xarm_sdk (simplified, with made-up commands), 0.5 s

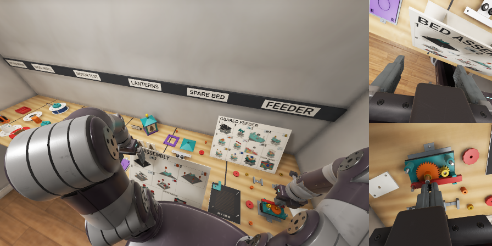R 320 -360 898, 0 0 -100, 2 100 0, 6. L 235 348 1072, 1 1 -100, 21 -98 -1, 94. Base. Camera 20 24 1586, 69 22 -69, 30 -95 0
right.set_servo_cartesian([319.9, -359.6, 897.9, -179.8, 0.0, 179.1])
right.set_gripper_position(50)
left.set_servo_cartesian([235.4, 348.1, 1071.9, -179.7, -0.5, 12.3])
left.set_gripper_position(850)
base.move(0.0, 0.0, 0.0)

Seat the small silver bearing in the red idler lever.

right.set_servo_cartesian([319.0, -359.8, 890.1, -179.8, 0.0, 179.1])
right.set_gripper_position(70)
left.set_servo_cartesian([235.2, 348.5, 1071.8, -179.6, -0.5, 12.3])
base.move(-0.1, 0.0, 0.0)
